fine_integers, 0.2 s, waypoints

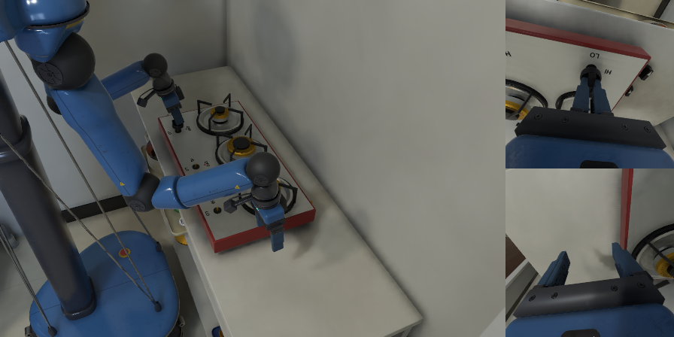R 443 -446 147, 11 -6 -99, 0 100 -6, 80. L 373 140 121, 25 0 -97, 0 100 0, 11. Base. Camera 102 -1039 1007, 32 66 -68, 92 -40 4
44256,-44567,14689,-19,30319,-979,7956,37345,13998,12090,-1,28922,-9,1065,0,0,0

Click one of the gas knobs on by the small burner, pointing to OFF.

44268,-44573,14683,-34,30301,-970,7956,37301,13959,11037,-6,28928,-5,27,0,-9,-2
